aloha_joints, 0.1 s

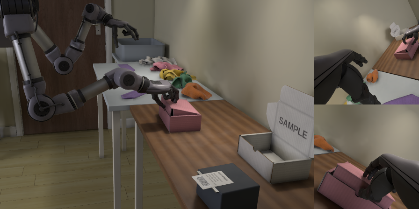R joints 3 12 110 9 -46 12, 573 -319 93, 49 8 -87, 87 -8 48, 33, tips 15 23 125, 22 69 125, 5 72 126, -12 42 58, -28 39 53. L joints 28 -1 127 36 -100 -17, 538 141 274, 30 -27 -91, -68 61 -41, 96, tips 15 12 123, 26 -105 124, 5 -107 125, -11 -40 66, -27 -37 59. Torso joints 408. Base. Camera 48 -1451 508, 37 87 -32, 92 -38 3
[0.482, -0.019, 2.220, 0.621, -1.741, -0.304, 1.00, 0.015, 0.012, 0.123, 0.026, -0.105, 0.124, 0.005, -0.107, 0.125, -0.011, -0.040, 0.066, -0.027, -0.037, 0.059, 0.049, 0.211, 1.919, 0.151, -0.811, 0.202, 0.34, 0.015, 0.023, 0.125, 0.022, 0.069, 0.125, 0.005, 0.072, 0.126, -0.012, 0.042, 0.058, -0.028, 0.039, 0.053, 0.408, 0.000, 0.000, 0.000]

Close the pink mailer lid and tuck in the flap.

[0.481, -0.018, 2.221, 0.621, -1.742, -0.303, 1.00, 0.015, 0.012, 0.123, 0.026, -0.105, 0.124, 0.005, -0.107, 0.126, -0.012, -0.040, 0.065, -0.027, -0.038, 0.059, 0.080, 0.229, 1.938, 0.194, -0.952, 0.208, 0.35, 0.015, 0.022, 0.125, 0.022, 0.071, 0.125, 0.005, 0.071, 0.125, -0.012, 0.042, 0.058, -0.027, 0.040, 0.053, 0.408, 0.000, 0.000, 0.000]
